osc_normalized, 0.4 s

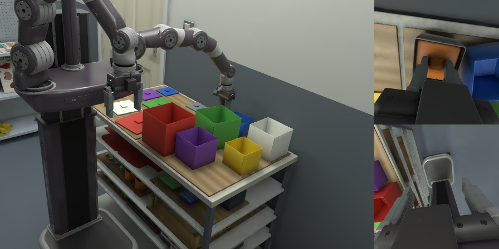R 349 -19 1138, 0 0 -100, 0 -100 0, 94. L 142 741 866, 1 10 -99, 100 -7 0, 33. Base. Camera 1197 -561 1619, -63 62 -46, 66 74 9

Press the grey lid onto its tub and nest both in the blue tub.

[0.000, 0.000, 0.000, 0.000, 0.000, 0.000, -1.00, -0.101, 0.001, 0.156, 0.012, -0.001, 0.014, 0.30, 0.000, 0.000, 0.000]
